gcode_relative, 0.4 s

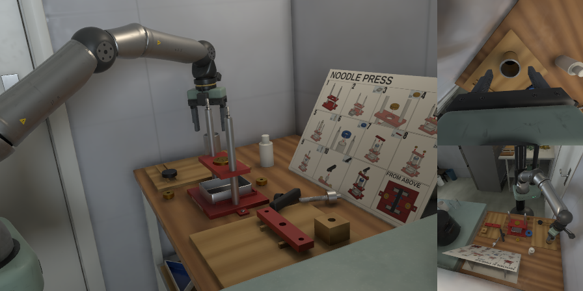R 721 85 114, 0 0 -100, 50 -86 0, 78. Base. Camera 10 -795 395, 61 73 -29, 74 -66 -10

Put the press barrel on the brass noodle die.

G91 G1 X0.2 Y-0.5 Z-6.0
